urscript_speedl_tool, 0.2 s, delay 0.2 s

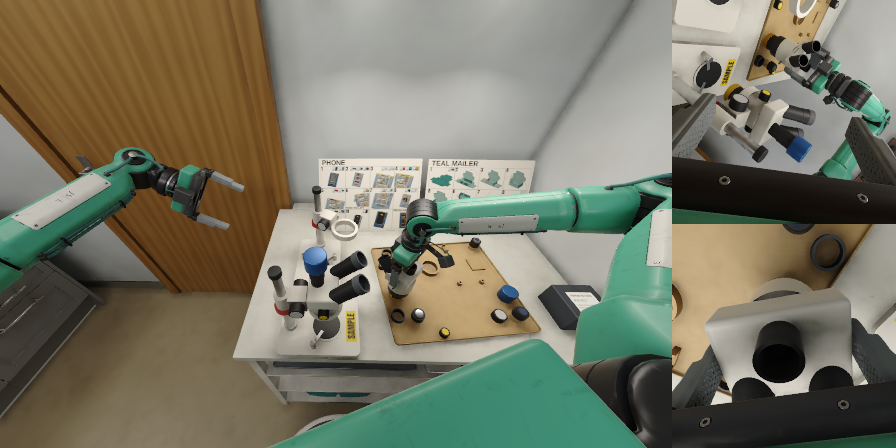R 200 548 388, 1 100 1, -71 1 -71, 98. L -269 358 450, 86 50 -3, 49 -83 25, 110. Base. Camera 685, 0 68 73, 100 0 0

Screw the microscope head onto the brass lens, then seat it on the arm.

speedl(in_tool([-0.002, 0.002, 0.024, 0.00, 0.00, -0.04]), a=5) # right
rq_move(58) # right
speedl(in_tool([0.000, 0.000, 0.000, 0.00, 0.00, 0.00]), a=5) # left
rq_move(0) # left
set_base([0.000, 0.000, 0.00])
